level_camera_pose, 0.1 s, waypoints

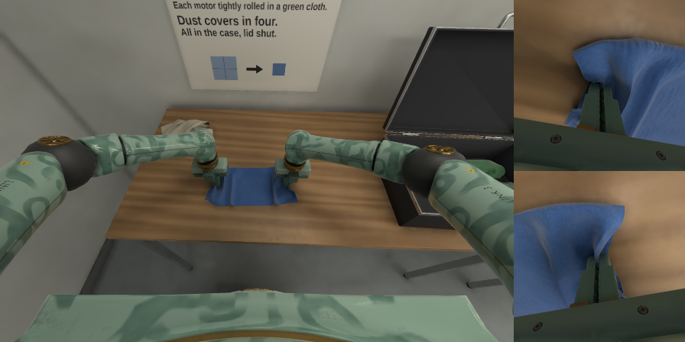R 112 612 381, -4 100 1, 100 4 0, 2. L -151 611 385, 3 100 0, 100 -3 0, 3. Base. Head 0 54. Camera 626, 0 81 58, 100 0 0
R528653345496600501600504500002 L462653346503600500600497500003 B500500500 E500500

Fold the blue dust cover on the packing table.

R530654345496600501600504499003 L459654346504600500600496500003
